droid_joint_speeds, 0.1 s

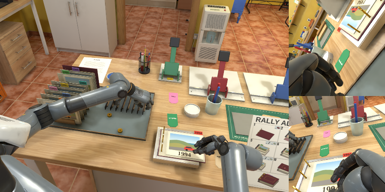R joints 25 67 -14 100 100 -64 34, 591 -264 130, -22 70 -68, 97 11 -21, 13, tips 17 32 124, 25 62 124, 6 61 124, -13 41 66. L joints 58 35 -45 77 67 -55 -36, 738 72 80, 36 7 -93, -33 94 -6, 12, tips 17 -33 123, 25 -62 124, 6 -61 124, -13 -41 66. Torso joints 555. Base. Camera 12 -329 870, 66 37 -65, 50 -86 3

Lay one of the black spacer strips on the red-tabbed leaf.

[0.30, -0.21, -0.18, -0.08, -0.13, -0.07, -0.58, 0.86, 0.000, 0.000, 0.000, 0.000, 0.000, 0.000, 0.000, 0.000, 0.000, 0.000, 0.000, 0.000, 0.00, 0.00, 0.00, 0.00, 0.00, 0.00, 0.00, 0.87, 0.000, 0.000, 0.000, 0.000, 0.000, 0.000, 0.000, 0.000, 0.000, 0.000, 0.000, 0.000, 0.000, 0.000, 0.000, 0.00]
